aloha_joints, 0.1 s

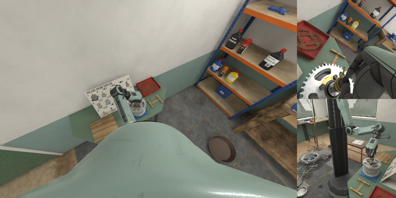R joints -23 14 95 -39 -106 81, 575 75 201, 1 0 -100, 34 -94 0, 7, tips 22 37 128, 24 73 131, 8 54 76, -14 52 67. Torso joints 827. Base. Head -3 58. Camera 98 -3 992, 53 -3 -85, -5 -100 0
[-0.400, 0.247, 1.653, -0.676, -1.859, 1.418, 0.06, 0.022, 0.037, 0.128, 0.024, 0.073, 0.131, 0.008, 0.054, 0.076, -0.014, 0.052, 0.067, 0.827, 0.000, 0.000, 0.000, -0.055, 1.013]

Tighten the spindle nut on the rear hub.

[-0.400, 0.287, 1.594, -0.683, -1.919, 1.512, 0.00, 0.023, 0.045, 0.125, 0.026, 0.064, 0.126, 0.008, 0.054, 0.076, -0.014, 0.052, 0.067, 0.826, 0.000, 0.000, 0.000, -0.054, 1.013]
